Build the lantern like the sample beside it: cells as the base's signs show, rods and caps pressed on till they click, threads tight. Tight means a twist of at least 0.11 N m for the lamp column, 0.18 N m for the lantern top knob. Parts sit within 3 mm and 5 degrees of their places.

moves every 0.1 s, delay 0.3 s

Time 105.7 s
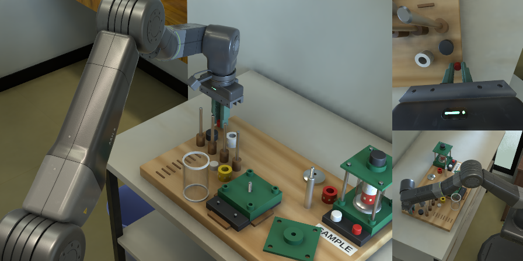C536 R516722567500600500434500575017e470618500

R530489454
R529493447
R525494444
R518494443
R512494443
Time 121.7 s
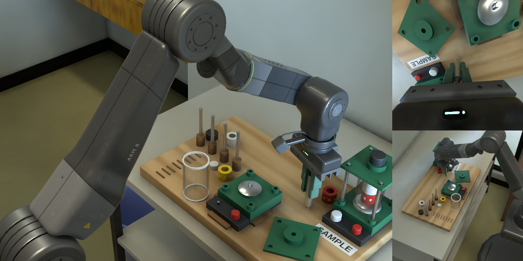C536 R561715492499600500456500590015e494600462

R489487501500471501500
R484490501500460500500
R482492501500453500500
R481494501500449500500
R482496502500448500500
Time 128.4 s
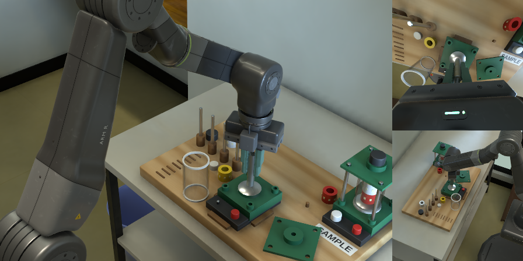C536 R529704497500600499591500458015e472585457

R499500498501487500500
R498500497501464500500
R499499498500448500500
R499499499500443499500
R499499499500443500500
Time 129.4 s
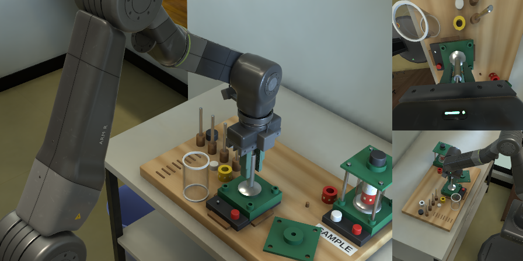C536 R529704496500600500570500571024e472585457

R499499499500442500500
R499499499500442500500
R499499499500443500500
R500500499500443500500
R500500500500442500500
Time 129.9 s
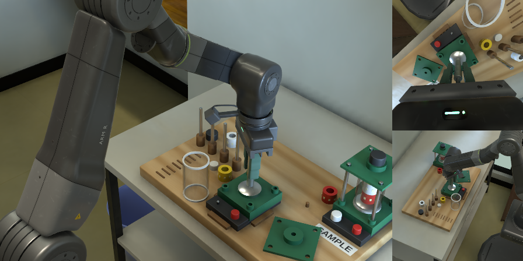C536 R529704496500600500469500595024e471585457

R499499500500442500500
R499499499500443500500
R499499499500443500500
R499499499500442500500
R499499499500442500500
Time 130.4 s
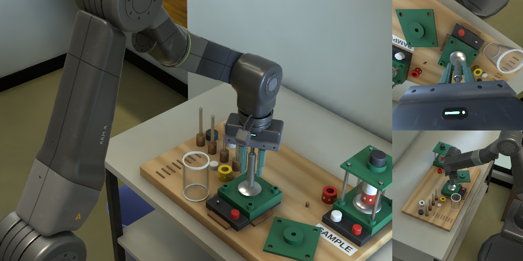C536 R529704496500600500401500516024e472585457

R500499499500443500500
R500500500500443500500
R499500500501442500500
R499499499501442500500
R499499499500443500500
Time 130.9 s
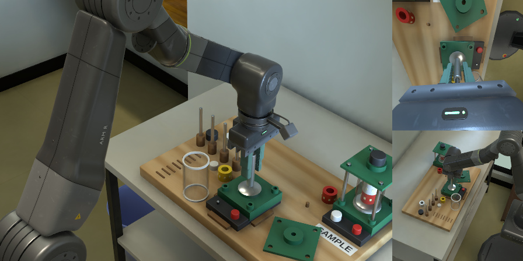C536 R529704496500600500439499420024e472585457

R500499499500443500500
R500499499500455500476
R499499499501478500500
hold
hold
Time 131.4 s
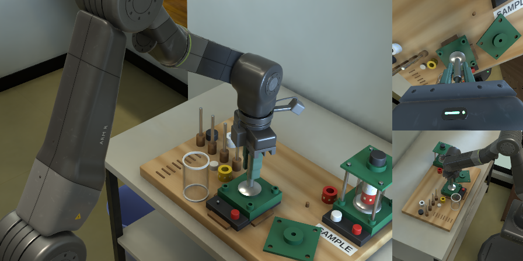C536 R529704496500600500540500408024e472585457

hold
hold
R500500499500513499500
R500500499500536499500
R500500499500552500500
R500500499500557500500
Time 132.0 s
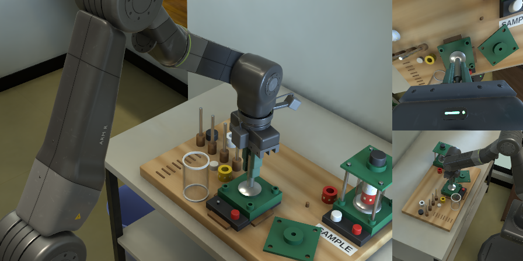C536 R529704496500600500548500412015e472585457

R499500499500557500500
R499500499500557500500
R499500499499558500500
R499500499499558500500
R499500499500557500500
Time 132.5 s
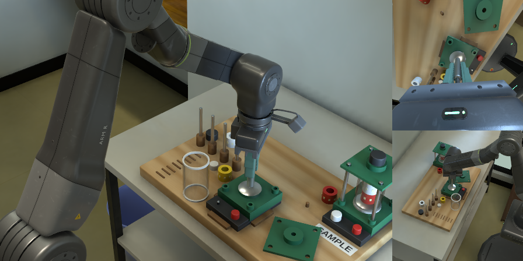C536 R529704496500600500454500411015e472585457

R499500499500557500500
R499500499500558500500
R499500499500558500500
R499500499500557500500
R499500499500557500500
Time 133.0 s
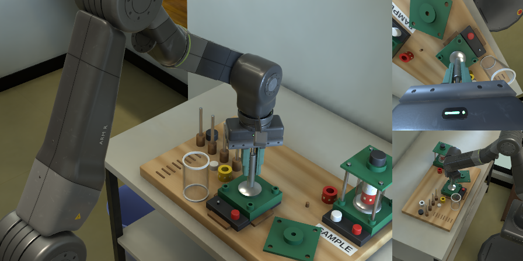C536 R529704496500600500400500500015e472585457

R499500499500558501500
R499500499500558501500
R499500499500557500500
R499500499500557500500
R499500499500558500500
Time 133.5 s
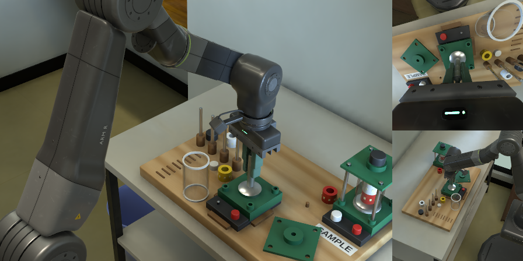C536 R529705496500600500454500589015e472585457

R499500499500558500500
R499500499500557500500
R499500500500557500500
R499500500500558500500
R499500500500558500500
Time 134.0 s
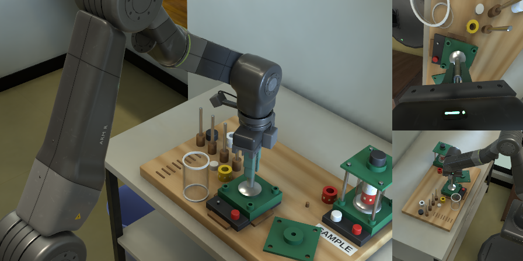C536 R529705496500600500557500582015e472585457

R499500499500557500500
R499500499500557500500
R499500500500545500500
R499500500500522500500
hold
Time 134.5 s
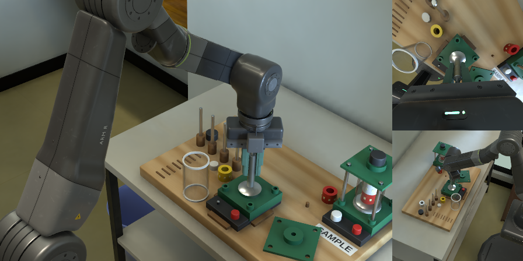C536 R529705496500600500599500488015e472585457

hold
R499500499500500500510
R499500499500500500509
hold
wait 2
R500499500
